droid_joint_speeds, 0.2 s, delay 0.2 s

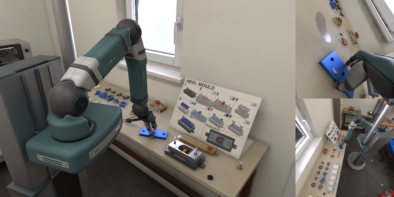R joints -77 56 120 -36 -23, 169 468 15, 25 2 -97, -9 100 0, 37, tips 16 11 124, 15 80 125, 6 45 63. Torso joints 730. Base. Camera 479 -449 682, -31 85 -43, 94 34 -2

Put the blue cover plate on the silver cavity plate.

[0.01, -0.09, 0.05, 0.04, -0.01, 0.78, 0.000, 0.000, 0.000, 0.000, 0.000, 0.000, 0.000, 0.000, 0.000, 0.000, 0.000, 0.000, 0.00]
